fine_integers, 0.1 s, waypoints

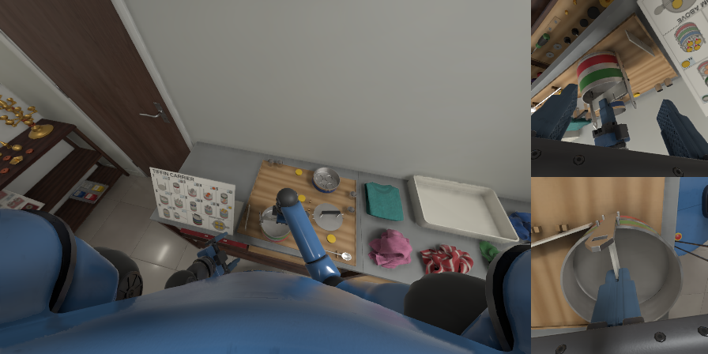R 392 -49 138, 0 2 -100, -100 8 0, 2. L 233 148 241, 59 -32 -74, 76 52 38, 94. Base. Camera 100 5 940, 55 4 -84, 7 -100 0
39211,-4934,13763,-21186,23010,223,206,23276,14762,24138,12635,20474,487,9400,0,0,0

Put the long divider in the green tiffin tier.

39218,-4933,13032,-21183,23008,221,0,23269,14757,24088,12619,20545,521,9400,50,-19,-4
